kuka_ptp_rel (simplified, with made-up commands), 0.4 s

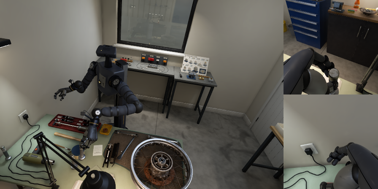R joints 26 17 -43 133 -22 -103 115, 518 -100 254, 71 41 -57, 50 -87 0, 47, tips 15 16 124, 24 77 125, 6 78 125, -10 40 66, -21 39 60. L joints 51 83 -47 102 41 -68 119, 573 560 300, 64 -10 -76, -16 -99 0, 14, tips 14 -32 124, 24 -61 125, 5 -61 125, -10 -43 56, -22 -42 51. Torso joints 693. Base. Camera 786 1260 1157, -59 -60 -54, -75 65 11

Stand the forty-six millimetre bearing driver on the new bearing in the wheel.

R: PTP_REL {A1 -0.03, A2 0.00, A3 -0.05, A4 -0.05, A5 -0.05, A6 0.05, A7 0.04}
L: PTP_REL {A1 1.20, A2 16.82, A3 -8.01, A4 10.48, A5 2.73, A6 -1.50, A7 15.02}
L: GRIP(0.6)
